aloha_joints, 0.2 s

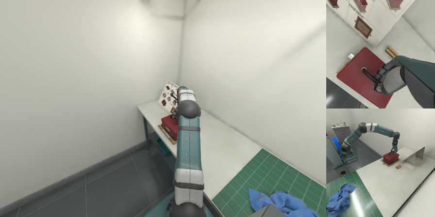R joints 38 44 64 73 54, 552 -344 156, 1 61 -79, -4 -79 -61, 12, tips 15 29 124, 24 55 126, 7 57 125. Torso joints 563. Base. Head -33 35. Camera 14 125 733, 69 -45 -57, -54 -84 0
[0.670, 0.770, 1.114, 1.279, 0.938, 0.12, 0.015, 0.029, 0.124, 0.024, 0.055, 0.126, 0.007, 0.057, 0.125, 0.563, 0.000, 0.000, 0.000, -0.575, 0.605]

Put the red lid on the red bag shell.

[0.670, 0.770, 1.114, 1.279, 0.938, 0.38, 0.015, 0.014, 0.124, 0.023, 0.073, 0.126, 0.007, 0.074, 0.125, 0.563, 0.000, 0.000, 0.000, -0.575, 0.605]
